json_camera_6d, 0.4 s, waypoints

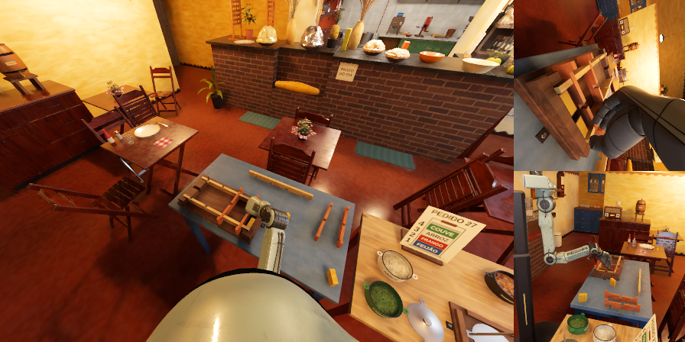R 13 195 887, 25 17 95, -89 -35 29, 22, tips 19 36 148, 30 76 150, 8 77 150, -14 48 79. Base. Head -7 46. Camera 887, 0 -69 -72
{"arm": {"position": [0.013, 0.195, 0.887], "rotation": [-0.380, 0.923, -0.064, -0.890, -0.347, 0.295], "gripper": 0.022, "thumb": [0.019, 0.036, 0.148], "index": [0.030, 0.076, 0.150], "middle": [0.008, 0.077, 0.150], "ring": [-0.014, 0.048, 0.079]}, "base": [0.000, 0.000, 0.000], "head": [-0.121, 0.803]}

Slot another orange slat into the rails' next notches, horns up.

{"arm": {"position": [0.159, 0.214, 0.869], "rotation": [-0.382, 0.922, -0.067, -0.886, -0.344, 0.312], "gripper": 0.022, "thumb": [0.019, 0.036, 0.148], "index": [0.030, 0.077, 0.150], "middle": [0.008, 0.077, 0.150], "ring": [-0.014, 0.048, 0.079]}, "base": [0.000, 0.000, 0.000], "head": [-0.121, 0.803]}
